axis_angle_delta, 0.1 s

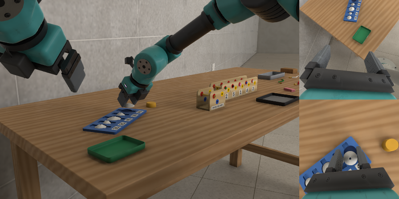R 884 -31 50, 65 12 -75, 18 -98 0, 39. L 506 299 219, 64 -41 -64, -68 -69 -24, 94. Camera 2 397 282, 84 -49 -23, -51 -86 -1

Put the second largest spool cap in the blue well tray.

right position: 1.4 0.2 -0.8; gripper: 3.6
left position: 0.0 0.0 0.0
